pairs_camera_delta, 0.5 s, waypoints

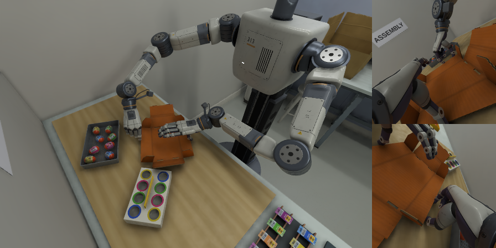R -230 52 868, -2 71 71, 29 68 -67, 27, tips 15 17 124, 14 75 125, 6 43 75, -10 40 66, -22 39 60. L -53 63 828, -51 67 54, 84 24 49, 96, tips 15 37 105, 21 -129 107, 4 -130 108, -13 -131 104, -31 -125 83. Base. Camera 688, 2 -70 -71

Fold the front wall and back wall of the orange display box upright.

R: position x=+17 y=-14 z=-11 rotation rx=+0.3 ry=-0.2 rz=-0.9 grip=+1 thumb thumb_x=+0 thumb_y=+0 thumb_z=+0 index index_x=+2 index_y=+1 index_z=+0 middle middle_x=+0 middle_y=+0 middle_z=-1 little little_x=+0 little_y=+0 little_z=+0 | L: position x=-14 y=-9 z=-15 rotation rx=-0.1 ry=+1.0 rz=-1.2 thumb thumb_x=+1 thumb_y=-1 thumb_z=+2 index index_x=+1 index_y=+0 index_z=+0 middle middle_x=+0 middle_y=+0 middle_z=+0 ring ring_x=+0 ring_y=+1 ring_z=+0 little little_x=+0 little_y=+0 little_z=+0
